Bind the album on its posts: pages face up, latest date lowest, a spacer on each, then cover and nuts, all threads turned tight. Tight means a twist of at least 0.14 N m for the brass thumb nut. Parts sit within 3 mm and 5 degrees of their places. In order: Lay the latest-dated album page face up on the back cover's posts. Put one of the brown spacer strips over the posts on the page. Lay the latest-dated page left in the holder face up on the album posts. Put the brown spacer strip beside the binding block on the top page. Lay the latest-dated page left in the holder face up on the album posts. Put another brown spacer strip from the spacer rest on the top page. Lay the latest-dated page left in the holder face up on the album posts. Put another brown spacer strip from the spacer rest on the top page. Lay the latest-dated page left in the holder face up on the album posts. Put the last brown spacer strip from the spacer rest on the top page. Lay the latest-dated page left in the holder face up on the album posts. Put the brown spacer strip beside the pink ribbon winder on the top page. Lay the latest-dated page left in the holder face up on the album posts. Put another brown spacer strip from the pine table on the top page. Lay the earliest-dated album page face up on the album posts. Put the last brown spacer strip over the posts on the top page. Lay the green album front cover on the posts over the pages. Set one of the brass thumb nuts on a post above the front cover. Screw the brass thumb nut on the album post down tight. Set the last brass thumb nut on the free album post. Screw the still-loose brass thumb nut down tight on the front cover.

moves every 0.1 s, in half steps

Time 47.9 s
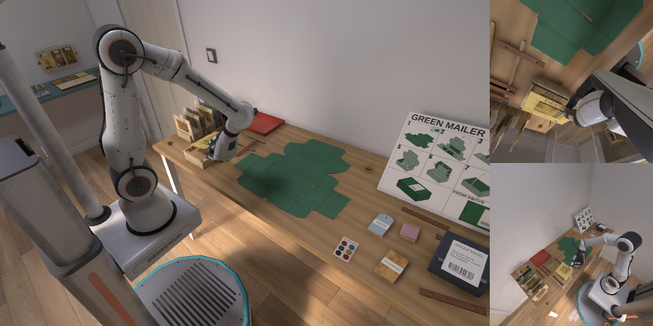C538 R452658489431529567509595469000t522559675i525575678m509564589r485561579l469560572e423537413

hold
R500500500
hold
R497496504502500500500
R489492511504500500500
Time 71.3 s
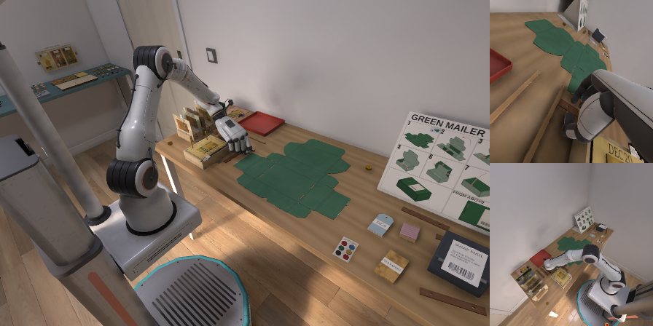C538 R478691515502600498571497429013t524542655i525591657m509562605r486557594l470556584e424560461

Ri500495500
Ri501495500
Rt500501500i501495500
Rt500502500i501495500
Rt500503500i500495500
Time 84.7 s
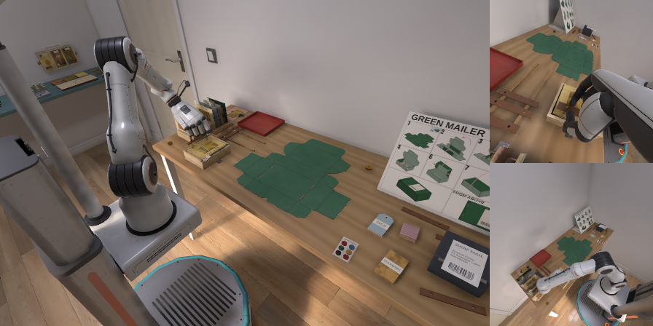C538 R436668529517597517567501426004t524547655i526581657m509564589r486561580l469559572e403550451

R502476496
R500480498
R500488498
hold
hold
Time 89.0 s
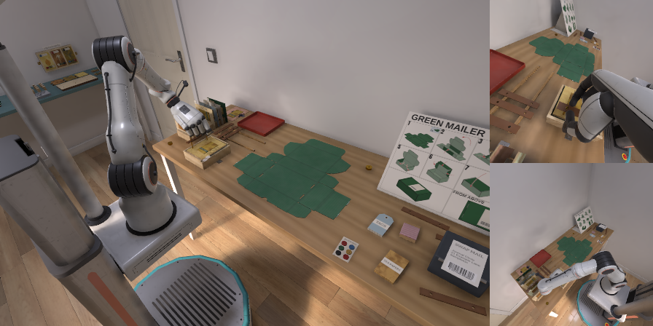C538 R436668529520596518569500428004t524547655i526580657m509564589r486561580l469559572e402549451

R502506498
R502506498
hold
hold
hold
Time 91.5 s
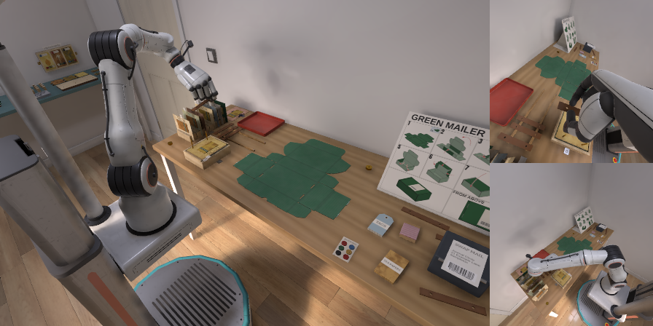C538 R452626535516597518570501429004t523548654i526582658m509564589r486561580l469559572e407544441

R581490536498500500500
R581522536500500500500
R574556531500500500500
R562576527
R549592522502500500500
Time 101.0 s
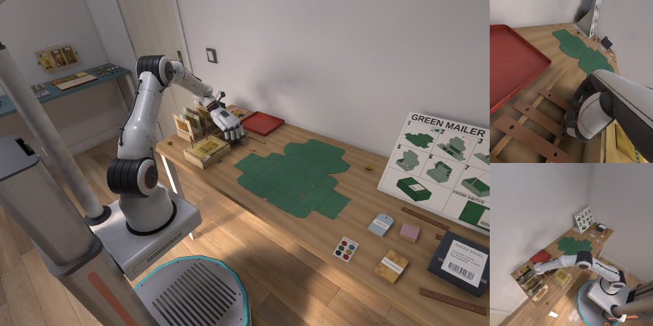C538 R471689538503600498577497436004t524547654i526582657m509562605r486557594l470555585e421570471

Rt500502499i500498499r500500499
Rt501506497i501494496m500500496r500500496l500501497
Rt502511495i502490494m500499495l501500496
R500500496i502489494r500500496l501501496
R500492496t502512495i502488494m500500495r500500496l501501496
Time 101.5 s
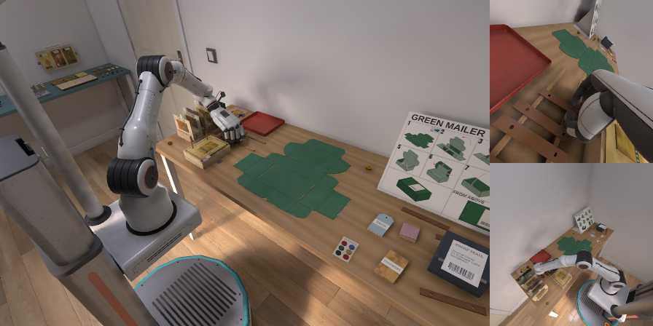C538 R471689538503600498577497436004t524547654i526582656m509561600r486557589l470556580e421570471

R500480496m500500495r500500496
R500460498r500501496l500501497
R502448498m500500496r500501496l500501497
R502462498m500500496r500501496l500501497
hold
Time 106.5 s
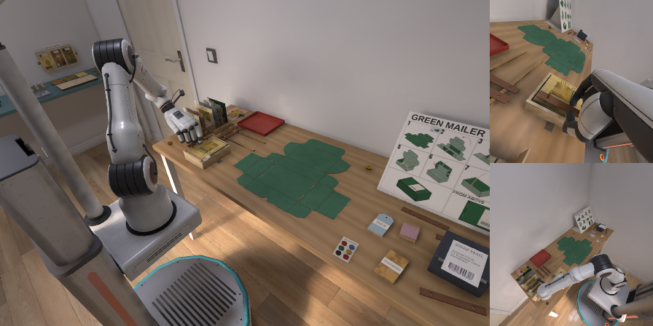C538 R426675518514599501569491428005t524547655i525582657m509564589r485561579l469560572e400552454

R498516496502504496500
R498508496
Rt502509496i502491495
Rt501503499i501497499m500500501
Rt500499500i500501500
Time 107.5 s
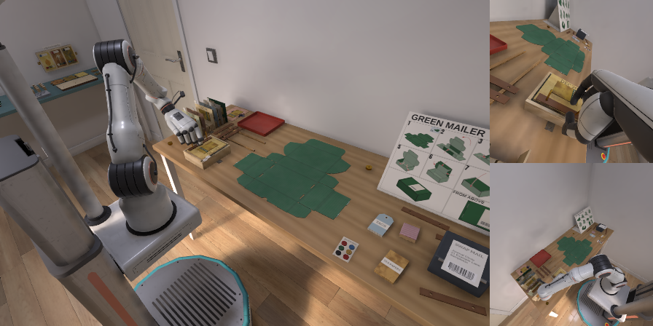C538 R426675518514599501568491428013t524542655i525588657m509565587r485561581l468559573e400553455

Rt500498500m500497511r500499506l501498505
Rt501500500m499498515r501495507l502497508
Rm499498522r500497508l501498505
Rm499500521l500500504
R503516492m499502520r500500503l500500502
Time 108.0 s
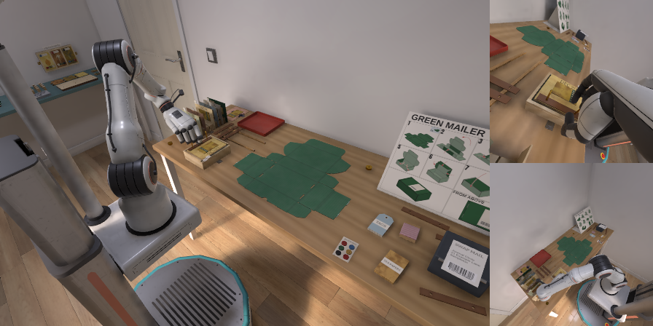C538 R425673519514599501568490427013t525541655i524592657m509558599r486557591l469557582e399553455

R505512489m499505519r500500503
R505500489m499507519l501499501
R507474491m499506515l501499501
R505448493m499506513l501499501
R503438496i500499499m500500502l501499501
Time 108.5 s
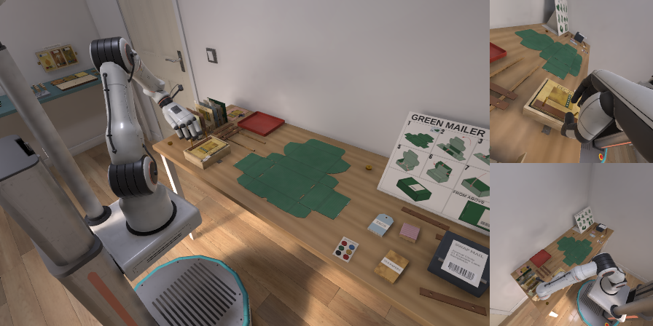C538 R426665518515599501568490427016t525541655i524592657m508564619r486557594l470556584e400550451

R500448496m500498494
R500472498m500498492
Ri501500500
Rm500499497
Rm500499497
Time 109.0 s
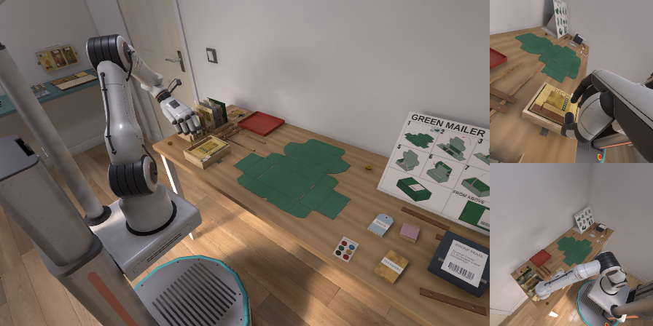C538 R426660518515599501568490427014t525541655i526591656m508561610r486557594l470555584e400548448

Rm500499497
Rt500497506i497506508m500500497
Rt499481517i495524519
Rt499461522i496543520m500501498
Rt499455515i498542511
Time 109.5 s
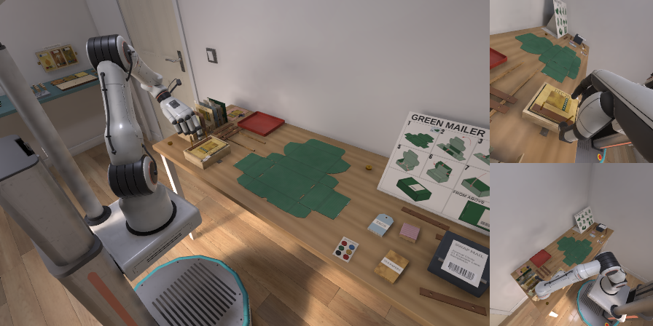C538 R426660518515599501568490427061t524512676i520628678m508562606r486557594l470555584e400548448

Rt499465504i501525502
Rt498482498i501513497
Rt498492498
Rt499496499
hold
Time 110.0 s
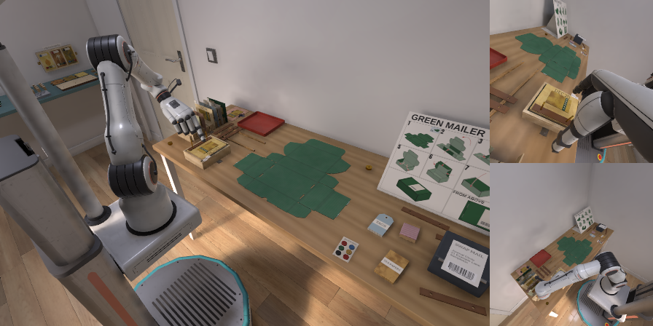C538 R426660518515599501568490427096t522485675i521642678m508562606r486557594l470555584e400548448

hold
R502490502500494500500t500502501i500501500
R503480510498488500500t500508501i500495500
R503468522498480500500t500513501i500491500
R506462532498472502500t500513501i500490500
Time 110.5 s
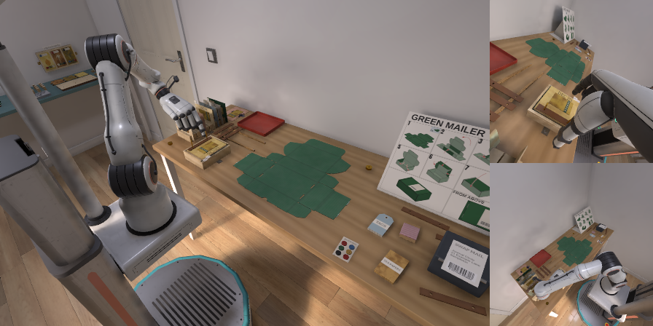C538 R426655522514599501576490436081t522496678i522634679m508562606r486557594l470555584e400547447

R507460539498466502500i500490499
R508460547498464502500t500506499i500490500
R506464552498462502500t500510500i500490500
R509470553498462502500t500511500i500488500
R509476557498464500500t500510500i500489500
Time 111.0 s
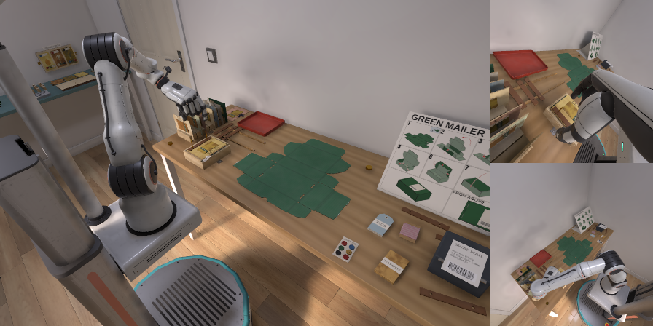C538 R428646536511599503594491466059t522510677i522617678m508562606r486557594l470555584e400546444

R509480559500464500500t500509500i500489500
R509482561500464502500t500510500i500488500
R509484561500462502500t500510500i500488500
R507486560500464502500t500510500i500487500
R508488562500464502500t499510500i499487500
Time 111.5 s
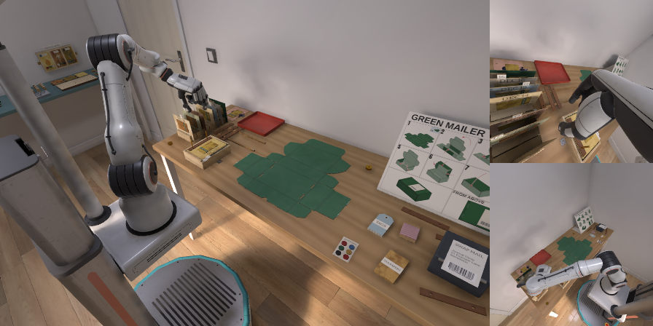C538 R430642553508600503600492500035t522524677i522599679m508562606r486557594l470555584e401547447

R509492561500462504500t500510500i500487500
R509494561500462504500t500511500i501486500
R508494562500464502500t500512500i501493500
R508496564500464502500t500512500i501493500
R510500563500462504500t500512499
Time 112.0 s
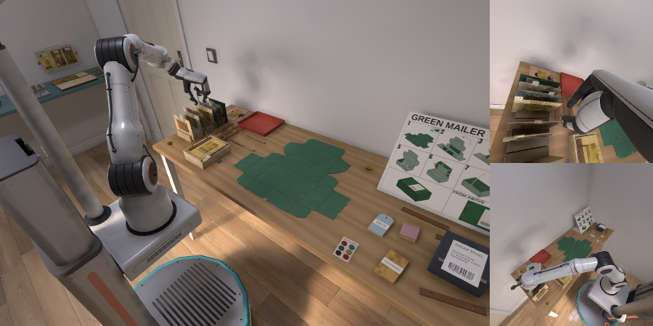C538 R432641571504600502594495535010t522542677i523584679m508562606r486557594l470555584e403550452

R509502561500462504500t500505499i500497499
R509504561500464502500t500505499i500493498m500500498r500500498l500500499
R508506562502464504500t500501500i499500500m501500500r500500499l500500501
R507510560502466504500t500503500l500500501
R507514554502468504500t500503501m500500501r500500501
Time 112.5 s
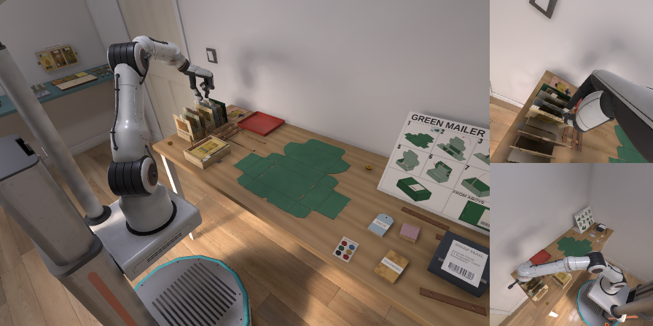C538 R434644588501600501577499564002t522548676i523581678m509562605r486557593l470555585e407556459

R505512540502476502500t499500500i500499500
R505508524502484502500t500507498i501492497m500500498r500500498l501501498
R501502510502492502500t500502500i500500499m499500500r500501500l501500500
Ri500503500m500500501r500500501
Rm500500501r500500501l500500501
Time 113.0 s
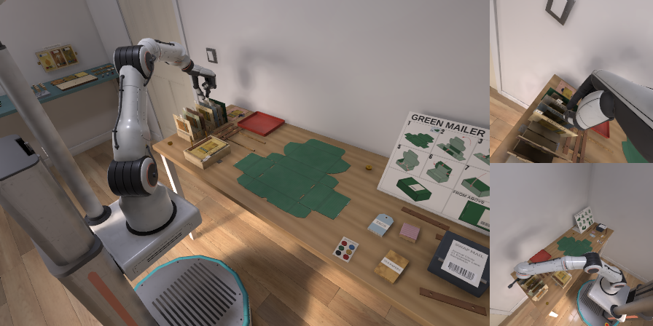C538 R435645593500600501569499572000t522551677i523580677m509562606r486557594l470555585e409559463

hold
R500500496
R500510496
R500520496
R500530496
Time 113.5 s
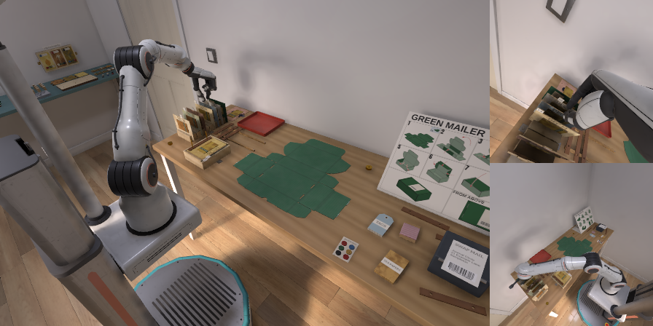C538 R435649593500600501569499572000t522551677i523581678m509562606r486557594l470556585e409559463

R500536496
R500536496
R500532496
R500524498
R500516498
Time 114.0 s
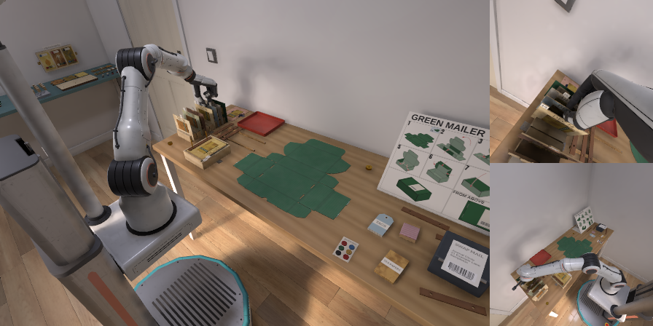C538 R435658593500600501569499572000t522552677i523581678m509562606r486557594l470556585e409561465

R500508496
hold
Rt499498500
Rt499501500i499499500
Rt499503501i500497501
hold
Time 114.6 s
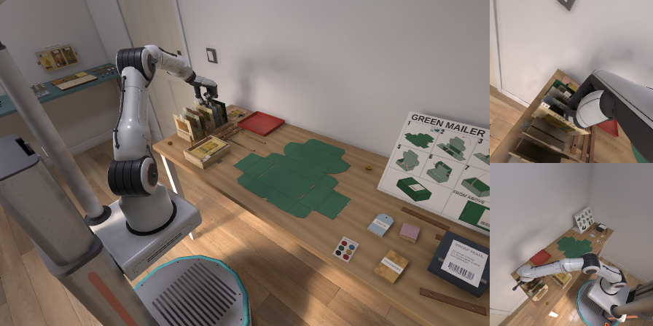C538 R434659593500600501570499572000t521555677i523580679m509562606r486557594l470556585e409561465

Rt500504500i501495500
Rt500501499
R502490498t501509497i502490497m500500498r500500499l500500499
R500480498t502521492i503479491m500500495r500500496l501500496
R500458498t504531487i506469485
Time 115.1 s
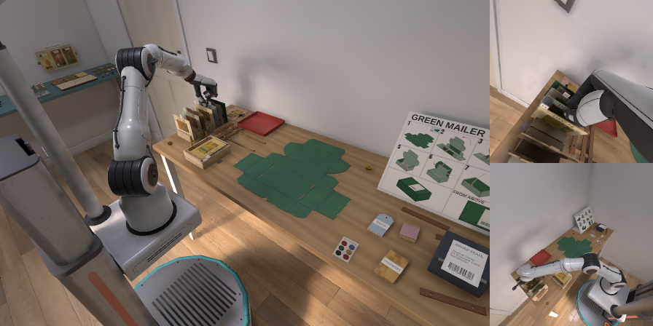C538 R435656593500600501570499572000t521559676i523576678m509562602r486557591l470556582e409561465

R500436496m500500495r500500496l501501496
R502414496t504530487m500500496r500500496l501501496
R502400496m500500496r500500496
R502394498m500500496r500501496l500501497
R500400498m500500496r500501496l500501497
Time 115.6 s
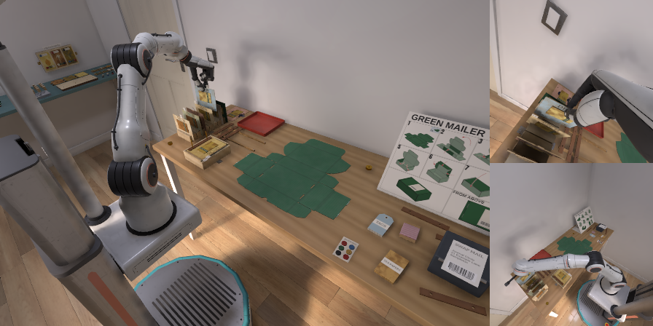C538 R435632593500600502570499572000t521559676i523576678m509562596r486558585l470557577e409557460

R500420496m500500496r500501496l500501497
R502442496m500500496r499501496l500501497
R502470498m500501496l500501497
hold
Rm500501498r500502498l500501499
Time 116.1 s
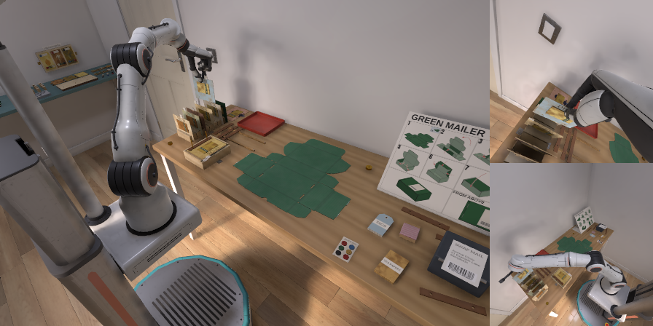C538 R435622593500600501569499572000t521559676i523576678m509563590r486559581l469559573e409557460

R500498496
R501496494500502502500
R503490488500504504500
R507484477499508508500
R513476460498514514500
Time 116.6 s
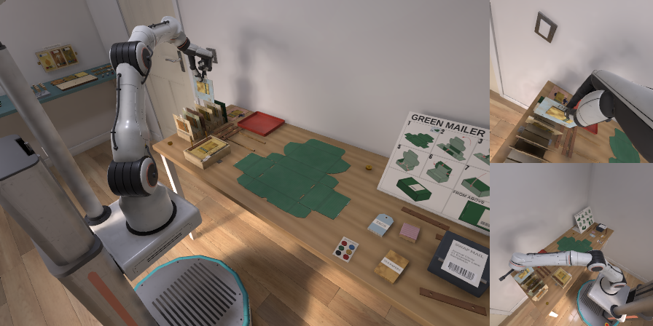C538 R436620590496600501573503569000t521559676i523576678m509564590r486560579l469559572e409555459

R518472445498520520500
R520472435499524524500
R521476427497524527500
R521484425497524529500
R523488423497524527500
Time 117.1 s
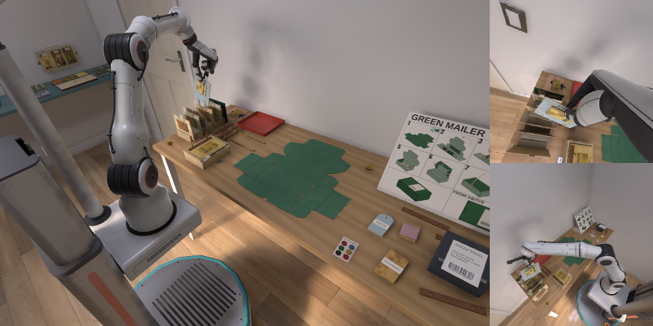C538 R440614572473596504583522551000t521559676i523576678m509564590r486560579l469559572e413547447

R525494420495526527500
R523498421495526527500
R523504421495524529500
R521506421495524527500
R523510421495524527500
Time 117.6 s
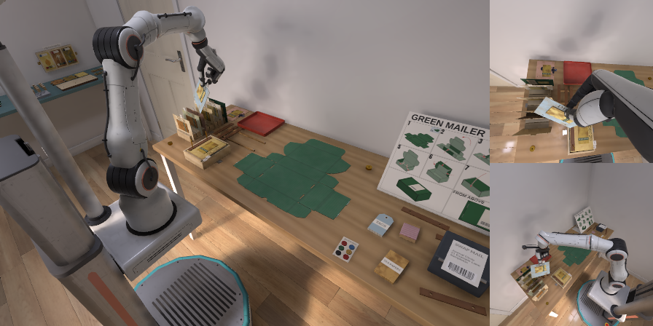C538 R445614552451586511585544530000t521559676i523576678m509564590r486560579l469559572e415541432

R521514423497524527500
R523518421497524527500
R521522423495524527500
R521526423495526527500
R519530425495524527500
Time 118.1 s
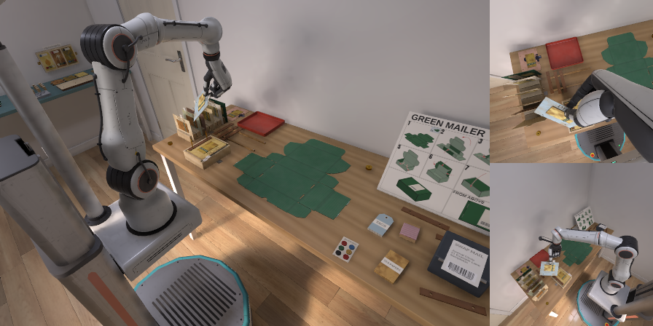C538 R450620532435572524575565509000t521559676i523576678m509564590r486560579l469559572e415537420

R517532427497524527500
R517536427497524527500
R518540429495524527500
R516546434495524527500
R515552438497524527500
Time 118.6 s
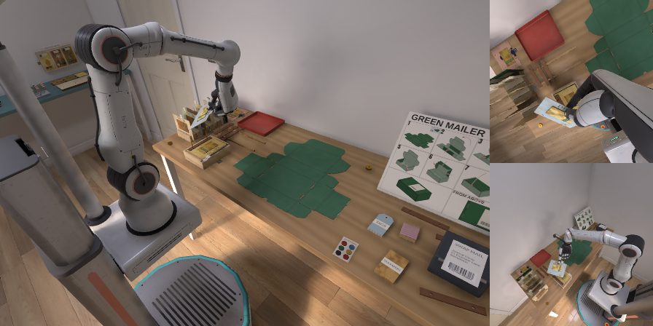C538 R454630515426554539556583492000t521559676i523576678m509564590r486560579l469559572e415536414

R513554440497524525500
R511556444495524525500
R510560448495524527500
R509564455497524527500
R507568459497524525500
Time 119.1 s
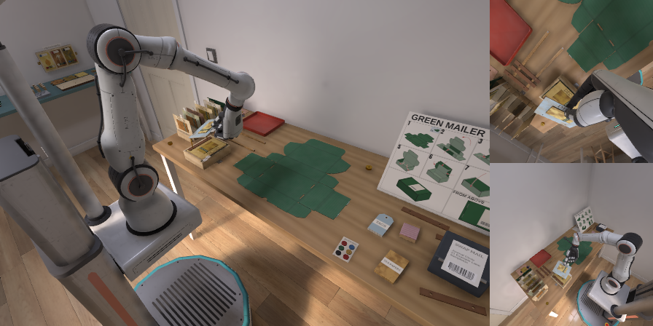C538 R457646502425536556530593480000t521559676i523576678m509564590r486560579l469559572e420537414

R504568463497522523500
R502562469497522523500
R504546479498518516500
R503530488499510510500
R499514494498504504500
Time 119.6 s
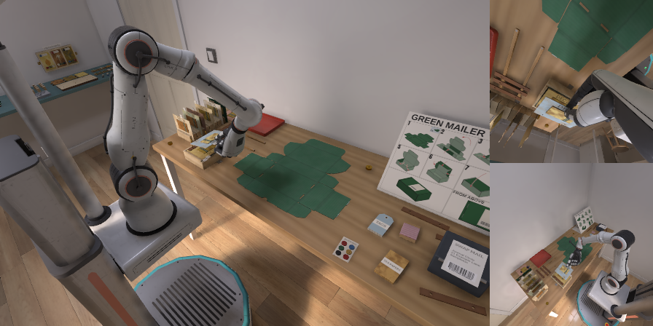C538 R458658497430525567511596476000t521559676i523576678m509564590r486560579l469559572e430540417

hold
hold
hold
hold
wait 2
R500500500
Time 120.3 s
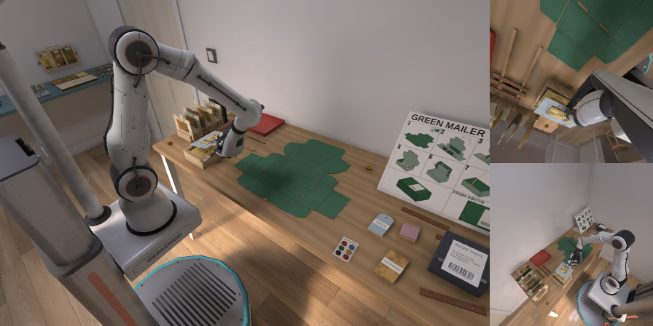C538 R458659497430526566511596475000t521559676i523576678m509564590r486560579l469559572e430540417

hold
hold
hold
R490494503502502500500
R481490508502504498500
R474488517
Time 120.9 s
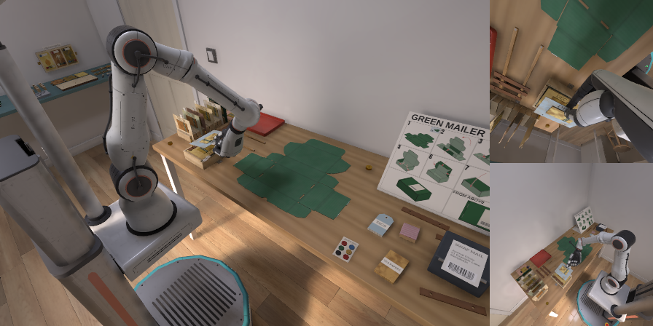C538 R457658498431526568511596475000t521559676i523576678m509564590r486560579l469559572e428539417

R471490526
R473496525
R476500521t506529487r499501500
R485504512
R493508505
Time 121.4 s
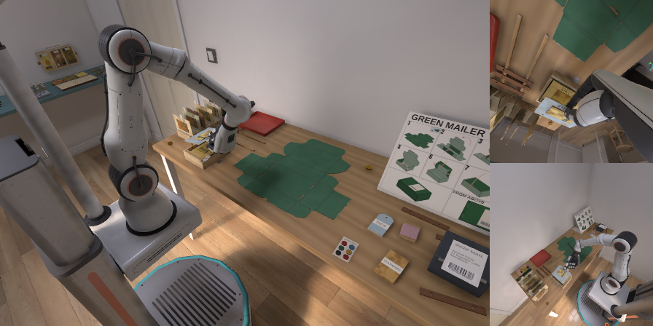C538 R450658504431526568512596475000t521560676i523576678m509564590r485561580l469560572e425539417

R496510502
R496510502
R494510503
R494510503
R496508500
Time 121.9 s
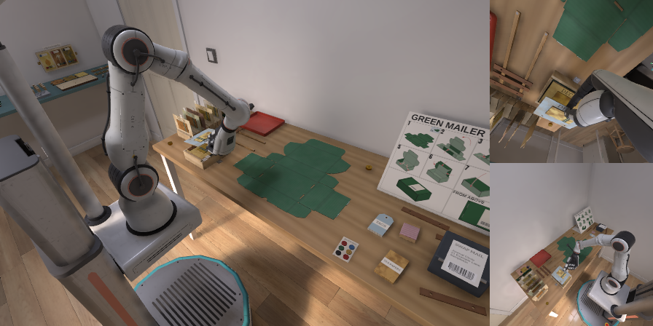C538 R449661505431526568512596475000t521560676i523576678m509564590r485561580l469560572e427539419

R500506500
R500504498
hold
hold
R500496500496500498500
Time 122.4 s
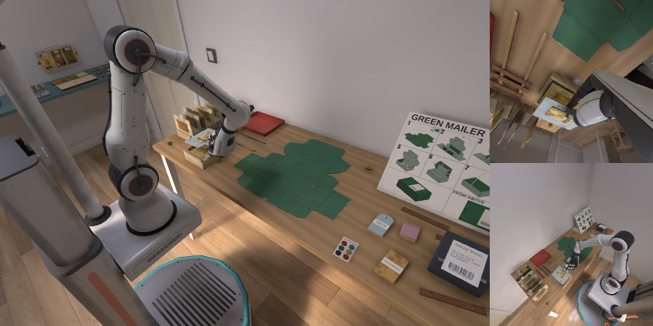C538 R449662505431526568511596475000t521560675i523576678m509564590r485561580l469560572e427540419

R500492500494498497500
hold
R500500498498500500500
hold
R502502498
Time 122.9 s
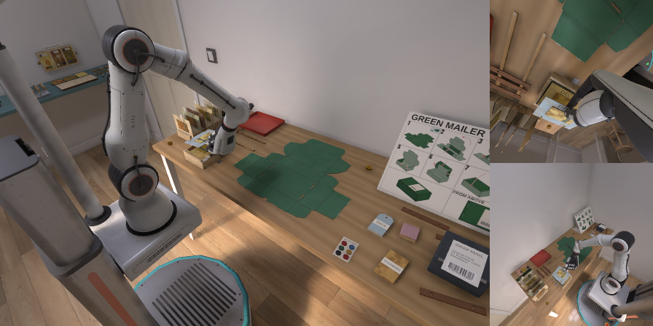C538 R449661505431529567513595472000t521560675i523576678m509564590r485561580l469560572e426539419

hold
R502500500
R500500500
R498502500
R498502500
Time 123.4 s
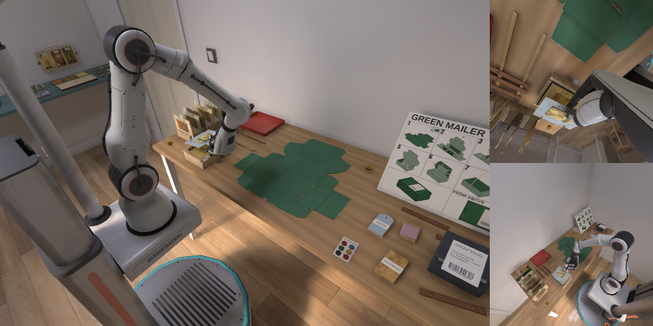C538 R449662505431529567512595472000t521560675i523576678m509564590r485561580l469560572e427540420

R498502500
R498500498
R500502496
hold
hold
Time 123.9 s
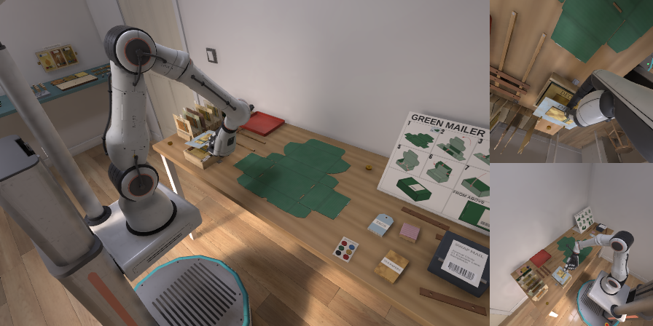C538 R449663505431529567512595472000t521560675i523576678m509564590r485561580l469560572e427540420

hold
R500502500498500496500
R498508500495500495500
R496516500493500493500
R498520500491500491500
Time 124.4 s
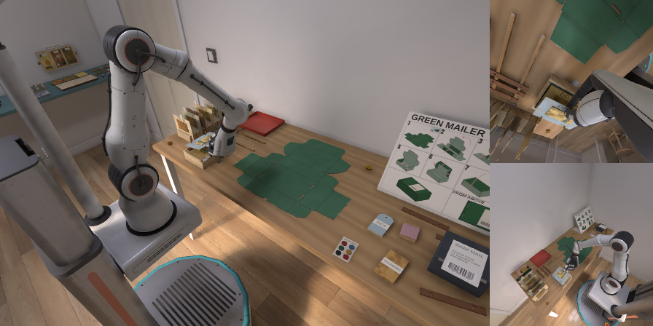C538 R449665505432533566516594469000t521560675i523576678m509564590r485561580l469560572e427540420

R498518500493500493500
R498512500495500495500
hold
Rt504522491i504477490
Rt501507497i501492497
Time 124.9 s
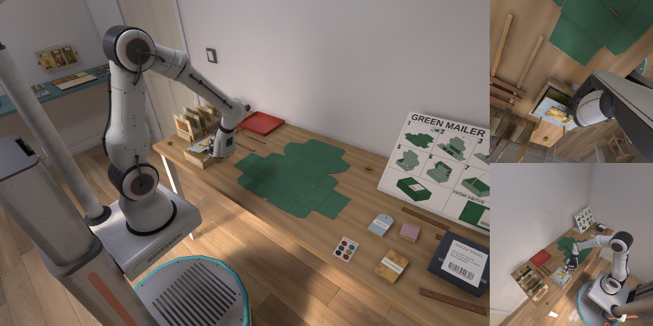C538 R449668505434538564520592465000t521559676i523576678m509564590r485561580l469560572e426540421

Rt500499500i500501500
Rt500499500i500501500
Rt501499500i500502500
Rt501498500i500502500
Rt500496500i499503500
Rt500497500i499503500
hold
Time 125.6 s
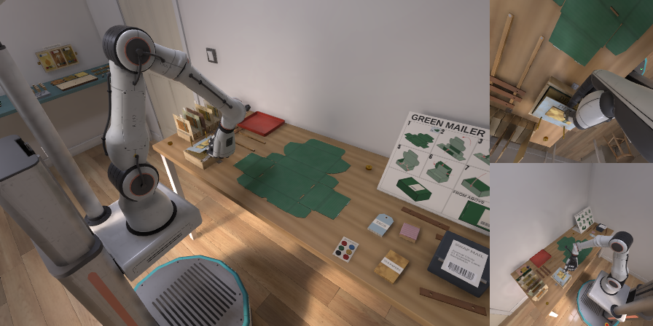C538 R449668505434538564520592465000t521554676i523581678m509564590r485561580l469560572e426540421

Ri500501500
R502500498r501500500l499500500
R507498493
R514496484
R523488475
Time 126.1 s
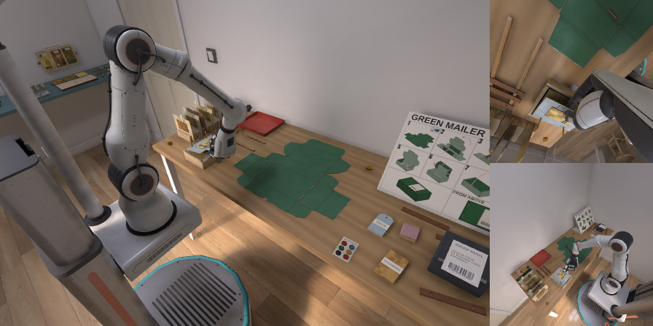C538 R451668504434538564520592465000t521554676i523582678m509564590r486561580l467559572e427540421

R528478468r499500500l501500500
R530456468t500499500m500500502r499499501l501499501
R529440470t500498501m500497505r499499502l501500502
R522440479t500497501i500501500m500496507r500497509l501498504
R512452486498498500500m499501507r500500507l502497508
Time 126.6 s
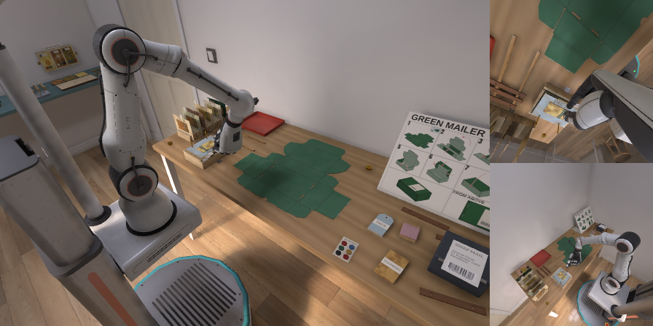C538 R458656496434539565520592465000t521552676i523582678m509561594r486559583l468559575e422538414

R505472493m499500506r500499504l501498505
Rt500499500m499499505r500500503
Rm500498505r500500503l501500502
Rm500500503r500500503
Ri500501500m500501502r500500502l501500502
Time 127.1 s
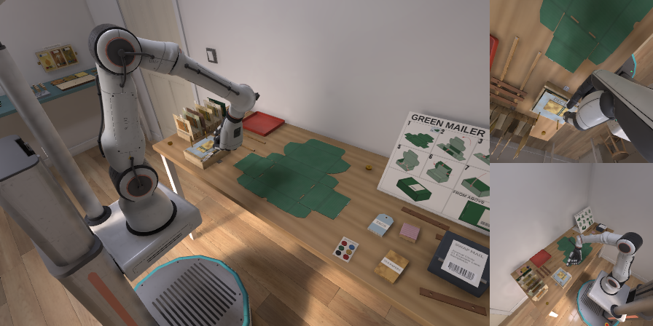C538 R459653496434539564520591465000t521551677i523583678m508560603r486558590l470556581e421537413

Rt500493502i499510502m500501501r500499502l500499502
Rt500473504i498531504m500501501
Rt500451502i499547502m500501502r500499502
Rt501446497i500549497l501500501
Rt500460495i500535494l501500501
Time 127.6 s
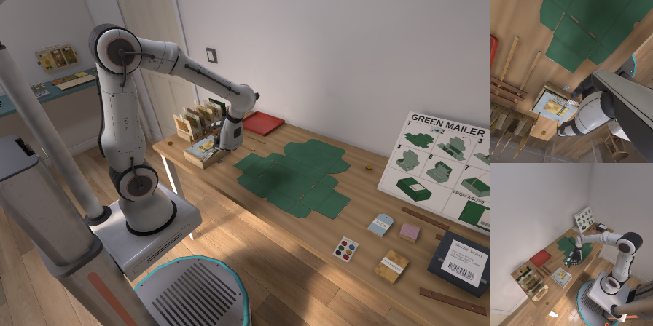C538 R459653496433539564520591465070t521505680i522630681m508562605r486557593l469555584e421537413

Rt500479496r500500501
Rt500492498i500507498
hold
hold
R499494506498500496500t500507502i500497501
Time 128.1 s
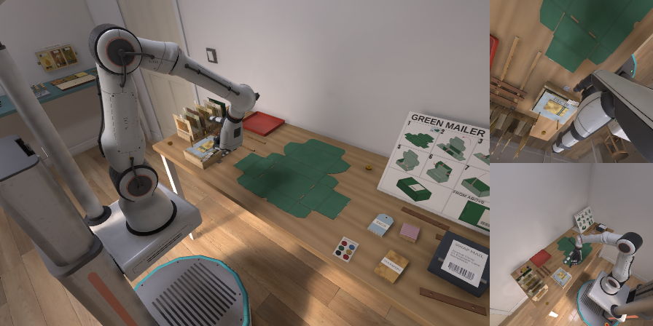C538 R459653496434539564520591464100t521484675i522648676m508562605r486557594l470555584e421537413

R498488516495500493500t500513502i500492502
R496482531488498485500t500515501i500488501
R495478545483496480500t500511500i500490500
R495480555481498478500t500508499i500493499
R493484559481498476500t500511500i500492500
